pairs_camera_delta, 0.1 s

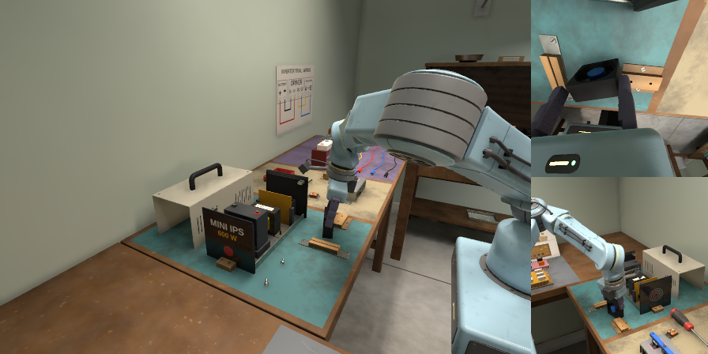R 170 79 749, -16 90 40, 23 -36 90, 72. Camera 1209, -1 -93 -37

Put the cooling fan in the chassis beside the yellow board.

position x=+0 y=+0 z=+0 rotation rx=-0.7 ry=+0.0 rz=-0.1 grip=-40
